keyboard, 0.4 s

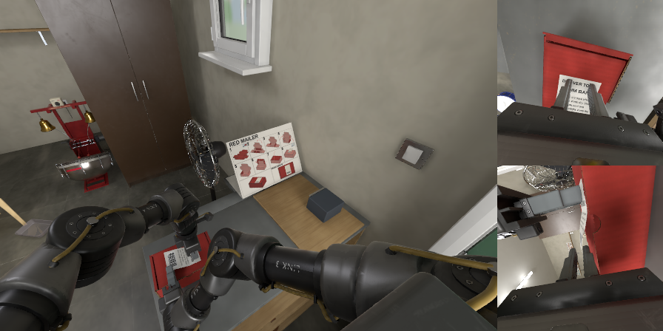R -260 691 310, -45 5 89, 2 100 -5, 12. L -201 703 386, 0 100 0, 47 0 -88, 30. Base. Camera 1643, 0 62 79, 100 0 0

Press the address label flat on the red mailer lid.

R> d19 r20 s37 L> a12 r17 s6
